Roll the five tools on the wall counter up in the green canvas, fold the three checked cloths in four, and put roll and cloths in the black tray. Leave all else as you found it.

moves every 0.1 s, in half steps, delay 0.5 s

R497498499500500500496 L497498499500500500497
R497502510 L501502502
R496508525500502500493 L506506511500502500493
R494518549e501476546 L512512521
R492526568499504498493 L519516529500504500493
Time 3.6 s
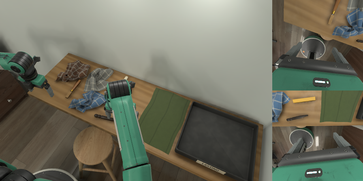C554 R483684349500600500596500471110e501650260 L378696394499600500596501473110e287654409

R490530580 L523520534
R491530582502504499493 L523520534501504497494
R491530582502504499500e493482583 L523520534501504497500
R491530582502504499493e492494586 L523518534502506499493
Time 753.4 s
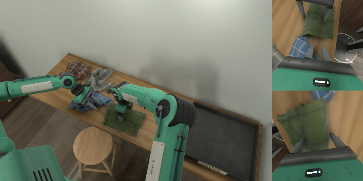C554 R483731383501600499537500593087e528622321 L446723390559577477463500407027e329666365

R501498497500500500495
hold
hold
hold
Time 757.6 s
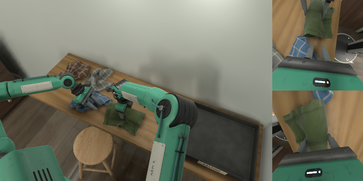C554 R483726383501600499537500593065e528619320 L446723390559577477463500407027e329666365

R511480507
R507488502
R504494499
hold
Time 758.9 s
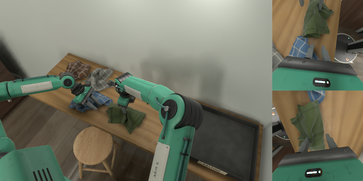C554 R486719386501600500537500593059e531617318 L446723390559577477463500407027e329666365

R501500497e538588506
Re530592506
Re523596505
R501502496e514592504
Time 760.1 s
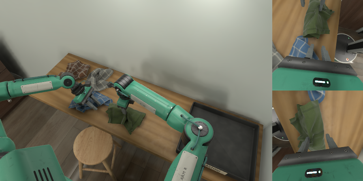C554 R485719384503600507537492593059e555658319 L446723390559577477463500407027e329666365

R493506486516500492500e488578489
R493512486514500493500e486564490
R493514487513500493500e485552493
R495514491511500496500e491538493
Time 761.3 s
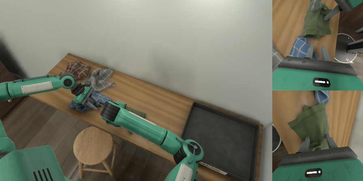C554 R481724378517588544532453582059e553695314 L446723390559577477463500407027e329667365

R501496497500500500508
R501496497500500500513
R501494497
R501494497500500500505
hold
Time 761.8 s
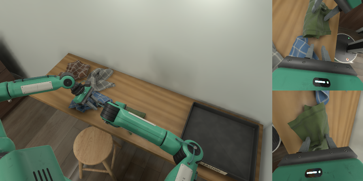C554 R481724378517588544532453582056e553696314 L446723390559577477463500407027e329667365

R501496496
hold
R499496498
hold
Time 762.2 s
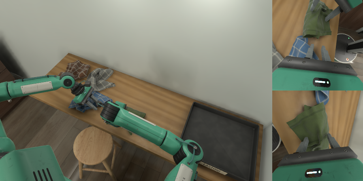C554 R481723378517588544532453582069e553695314 L446723390559577477463500407027e329667365

R501498497
hold
hold
hold
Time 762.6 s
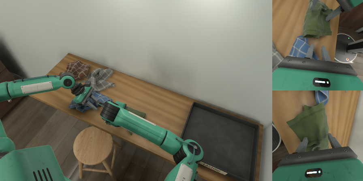C554 R481723378517588544532453582074e553695314 L446723390559577477463500407027e329667365

hold
R503498497
hold
R501498497
hold
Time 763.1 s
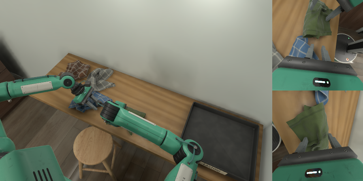C554 R481723378517588544532453582074e553695314 L446723390559577477463500407027e329667365

R501492496499500503497
R501478491496500506500
R504464486493500511495
R508452480490500514500
R515458478488498519495
R522474479487498524500
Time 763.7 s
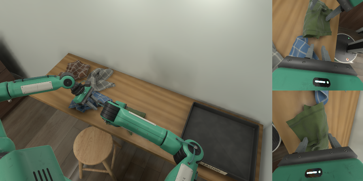C554 R481723378517588544532453582074e553695314 L446723390559577477463500407027e329667365

R534490477488496527495
R548498475492496530500
R561502474492496530495
R569504472492494530500
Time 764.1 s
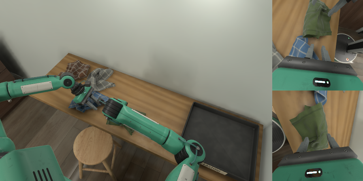C554 R482715375510592538536461585061e556694313 L446723390559577477463500407027e329667365

R567504472492494532495
R565504473492496532500
R555506476494496532495
R548510479498494530500
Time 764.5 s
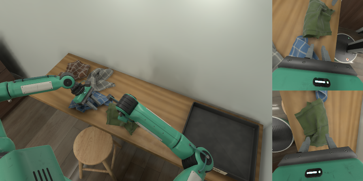C554 R488713371493595532539473588056e564698306 L446723390559577477463500407027e329667365

R538516482502494529495
R531520485501494527500
R523520488501496521495
R516518492502498516500
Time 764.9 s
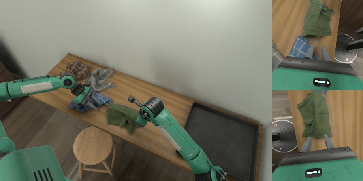C554 R502714366470592525540488591046e575705290 L446723390559577477463500407027e329667365

R509510495501498510500
hold
hold
hold
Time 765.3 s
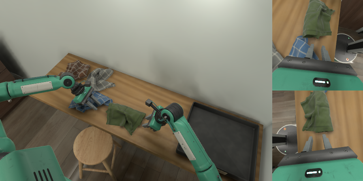C554 R511717363450583523538497592036e581711277 L446723390559577477463500407027e329667365

hold
hold
R499498498
R497498499
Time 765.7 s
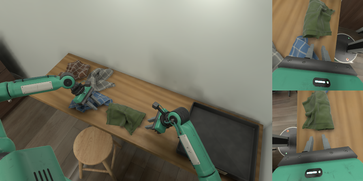C554 R513720362443579523537500593031e581714272 L446723390559577477463500407027e329667365

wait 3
Re513482500
Re533452497
Re545428495
Re543420496
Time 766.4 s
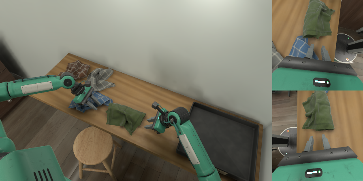C554 R513720362443579523537500593031e581714272 L446723390559577477463500407027e329667365

Re537418498
Re532420500
Re528418501
R501496497e522420503
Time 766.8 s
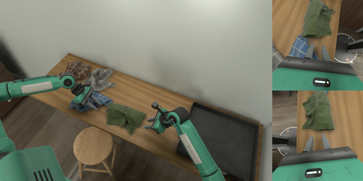C554 R512720362443579523537500593031e584710272 L446723390559577477463500407027e329667365

Re517422505
Re513420506
Re507422508 Le504492505
Re503424509
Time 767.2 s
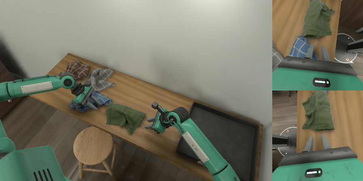C554 R512720362443579523537500593031e592693271 L446723390559577477463500407027e329667365

Re500426513
Re494424513
Re489424517
R501498497e486428515
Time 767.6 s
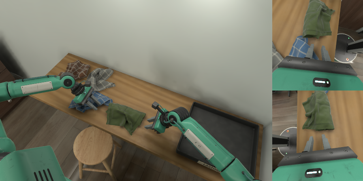C554 R513720362443579523537500593031e596675272 L446723390559577477463500407027e329667365

Re483430517
Re484440514
Re489468510
hold
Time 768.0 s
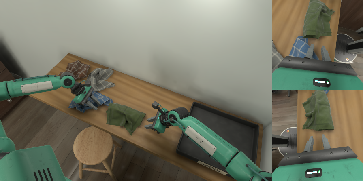C554 R513720362443579522537500593031e596655275 L446723390559577477463500407027e329666365

hold
hold
R490498491499500496496 L509494484502500506497
R478500485496500489500 L519492470507500513495
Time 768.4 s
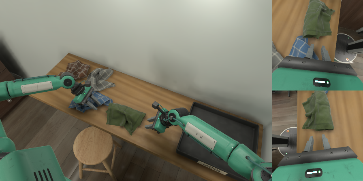C554 R513720362443579523537500593031e593644277 L446723390559577477463500407027e329666365

R461500480493498479495 L531492455510500522500
R450498479491498474500 L536494447511500530500
R445500481490500472495 L540496446511500532500
R443502484490500472500 L538500446513500531500
R447510489491500474495 L533508455512500528495
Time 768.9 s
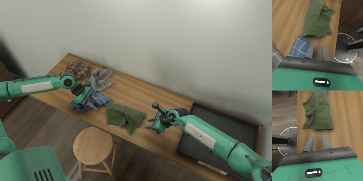C554 R511720361445580522537500593027e591640279 L448723388557579477463500407027e331665366

R452518491492500477500 L528516465510500524500
R462522494493500481500e427474553 L522524473507500519495
R474522499495500487500e445488543 L515524482505500513500
R485514499e471498525 L507516489
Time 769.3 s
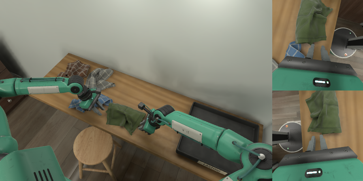C554 R501721357461591516536500593017e577624291 L455722378539591484463500407022e344661375

R495504498499500498500
hold
R501498497
L502498499
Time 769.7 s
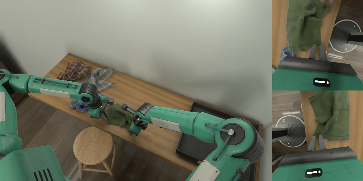C554 R493724356474596511536499593012e565618300 L460725371525596490463500407012e354659380

R502502499 L502502499
R502506499 L502506499
R504512499 L502510499
R504516501 L501512502
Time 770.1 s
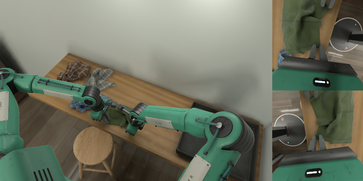C554 R491726356478597509536499593012e560616303 L461728370523597491463500407012e357659381

R504516501 L501512502
R504514501 L500512500
R504510501 L501508497
R502506499 L502506499
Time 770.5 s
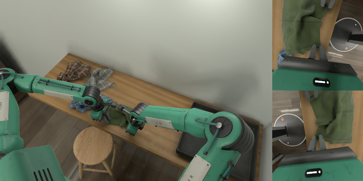C554 R491727356477597509536499593012e560617303 L461728371523597491463500407012e357659382

R502502499
hold
hold
hold
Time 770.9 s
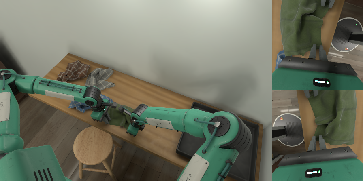C554 R492730357477597509536500593012e560619304 L461731371523597491463500407012e357661382

hold
hold
R503502497 L497500499
R505502496 L496500499
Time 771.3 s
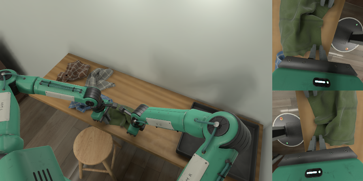C554 R492731357477597509536499593012e560620305 L462732371523597491463500407012e358661382

R508500493 L492502501
R508502493 L490502501
R510502492 L487500500501500502500
R510502492 L487502500
R510502492 L488502502
R510502492 L488500502e492494496
R510502492 L488500502
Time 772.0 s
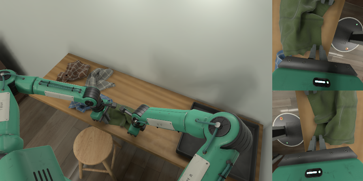C554 R493731357477597510536499593012e561620304 L460732372523597491463500407012e356661381

R510502492 L490502501
R510502492 L490500501
R509502495 L490500501
R507502495
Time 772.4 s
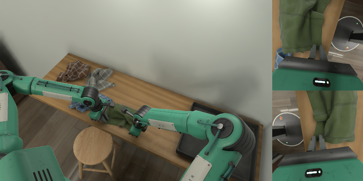C554 R495731356477597510536499593012e563619303 L458732373523597491463500407012e354661380

R505502496 L496500499
hold
hold
hold
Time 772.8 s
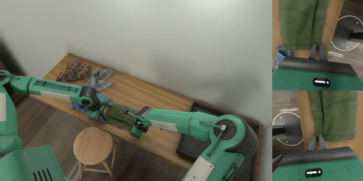C554 R497731355477597510536499593012e564619302 L456732373523597491463500407012e352660380

R504488499 L500488500
R505476502500500500510 L502476506500500500510
R508468512 L507468514
R514468521500500500517 L510468524500500500519
R519476529 L511474532
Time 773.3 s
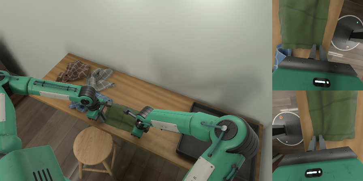C554 R497731355477597510536499593012e564619301 L455732374523597491463500407012e351660379

R523484536500500500504 L513484536500500500505
R520492533 L513492531
R516496526 L510496522
R508498512 L504496511
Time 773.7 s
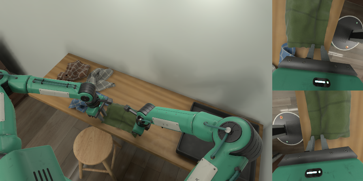C554 R499726357477597510536499593031e566618300 L456727376523597491463500407031e351659379

hold
hold
hold
R499504498 L503504497503500501500
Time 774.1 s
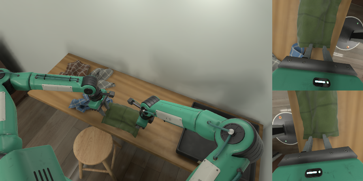C554 R503724365477597509536500593036e568621299 L458725384523597491463500407036e354658380

R497508499503502497500 L504510499504500501500
R495514498504502494500 L504514501507498502500e512496504
R492516496504502494500 L503516501509498501500
R495518498504500494500 L503516501507498502500
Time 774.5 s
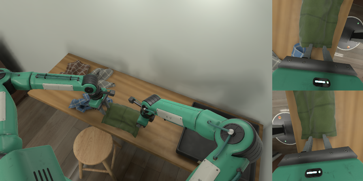C554 R503724365477597509536500593036e568621300 L458724384523597491463500407036e354658380

R497514499 L502514499
R499512498501500497500 L501514497503500501500
R499512498 L501512497
R499508498 L501508497
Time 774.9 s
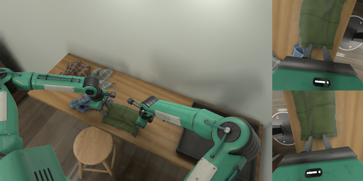C554 R502726365480597511537497593036e566621301 L459727385522597494464503407036e355658381

R499506498 L501504497
R499504498 L501502497
L501502497
hold
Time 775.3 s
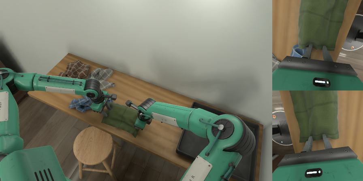C554 R502729366482598513537494593036e563621302 L459730385521598497464505407036e356659381

hold
R502500499502502499493 L502500499502500499493
R503500503502502499490 L503500501504498499490
R503500503504500499494 L503500503504498499490
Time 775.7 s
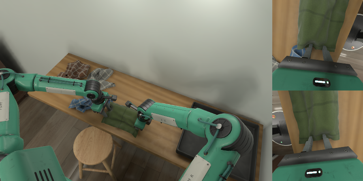C554 R502731366482598513537494593036e562621303 L459732385521598497464505407036e356659381

R501500504504500499490 L503500503504500499490
R501500504504500499500 L503500503504500499500
R503500503504502499495 L501500504504500499495
R503500503504502499500 L501500504504498499500
R503498503504500499494 L501500504504498499494
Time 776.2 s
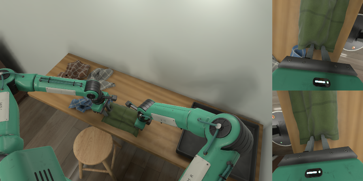C554 R502731366483598514538494592023e562621304 L460732385522598499465507407023e356659381

R503500503504500499494 L503500503504498499494
R503502503504500499500 L504500505504500499500
R503502501
hold
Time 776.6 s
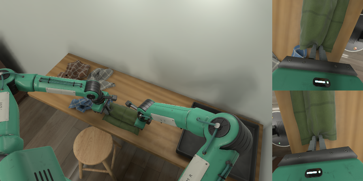C554 R502731367484597516538491592012e561620304 L460732386522597501465509407012e356660381

R501502497500500500490
hold
hold
hold
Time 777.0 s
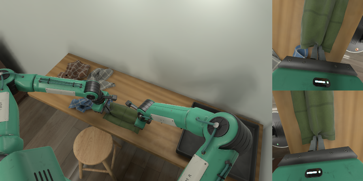C554 R503730369485597519538488592006e560619304 L460732388523597504466512407004e356660381

hold
R501500497 L501498497
R501496497 L502494499
R502492499 L502490499
R502488499 L502486499
R502486499 L502484499
R502484499 L502484499
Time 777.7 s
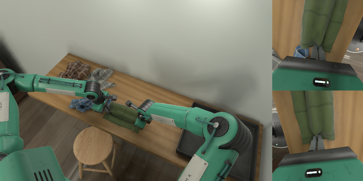C554 R503730369484597519538488592005e560619304 L460732388523597504466512407004e356660381

R502486499 L502484499
R502488499 L502486499
R501492497 L502490499
R501492497 L502494499
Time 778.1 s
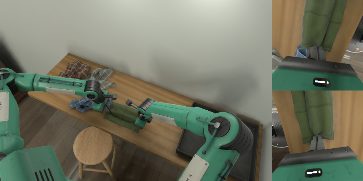C554 R503729369485597519538488592005e561619303 L461730388523597503466512407004e356659381

hold
hold
hold
R502496499 L500494500
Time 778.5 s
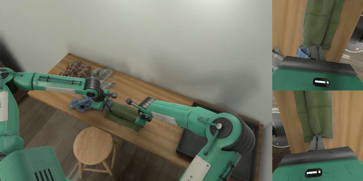C554 R503726369485597519538488592005e561618302 L461727389523597504466512407004e356658381

R503492501 L502490499
R504488505498500501500 L503488503498500501500
R504486505 L503486503
R504486505496500501500 L504484505496500501500
R504486505 L504484505
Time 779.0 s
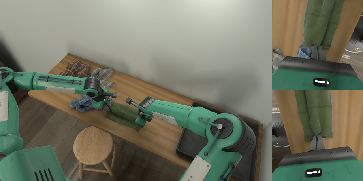C554 R503726369485597519538488592005e561617302 L461727389523597504466512407004e356658381

R506486504496500501500 L504484505498502501500
R504484505 L503484503496502501500
R504484505498498501500 L504484505
R504484505498498501500 L504484505498500501500e514486504
